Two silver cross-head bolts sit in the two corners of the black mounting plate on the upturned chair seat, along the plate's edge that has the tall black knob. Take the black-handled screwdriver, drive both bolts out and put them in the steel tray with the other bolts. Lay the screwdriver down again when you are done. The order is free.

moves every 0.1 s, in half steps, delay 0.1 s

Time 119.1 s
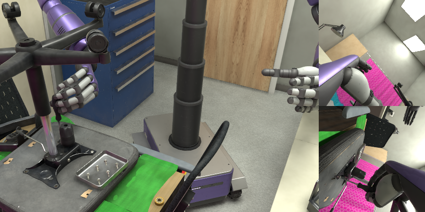C531 R403674539443518420580489441026t525555717i537606719m507610719r478606712l452607691e349578678 L602630519401490488485524596168t526518716i537318718m507317719r478316713l451319680e695612671

R486506507501466502500
R485504506501466502500
R482504505501466502500
R481506503501466502500
R483506502501468502500
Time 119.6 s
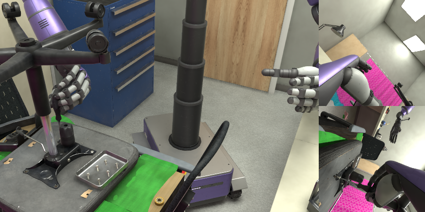C531 R402674539475519405596489473027t525555717i537606719m507610719r478606713l452607691e339557659 L602630519401490487485524596168t526518716i537318718m507317719r478316713l451319680e695612671

R488504502501482502500
Rt505528491i499481494m501494499
hold
hold
R496492502
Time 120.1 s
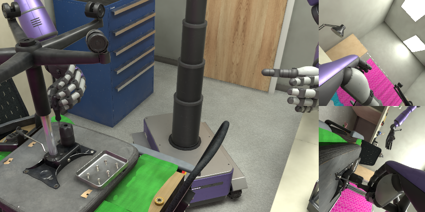C531 R401674539483519403598490481026t525556717i537606719m508610720r478606713l452607691e338553654 L602630519401490487485524596168t526518716i537318718m507317719r478316713l451319680e695612671

R498482501500504500500
R504482500500516500500
R511490499498530501500
R514494502498538501500e521578568
R514496502499538498500
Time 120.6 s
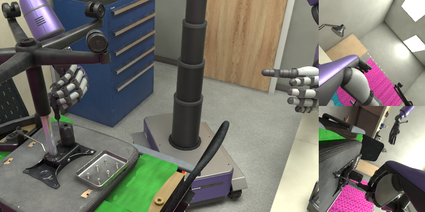C531 R401672539464519408592491462026t527556717i537607720m508609720r478604712l452607691e340559662 L602630519401490487485524596168t526518716i537318718m507317719r478316713l451319680e695612671

R513496500499536498500
R514496497499534498500
R514496497499534498500
R512496496498534496500
R511498494498532496500
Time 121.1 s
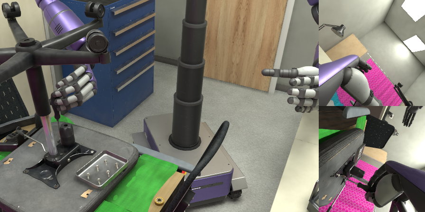C531 R402672538434518427573490432026t527556717i537607720m508609720r478604712l452607691e353584681 L602630519401490487485524596168t526518716i537318718m507317719r478316713l451319680e695612671

R510498493499532498500e572600512
R512496492501534497500e580602502
R512496492501536497500e589604494
R510498493499534498500e596602486
R509498491499534498500e601596477
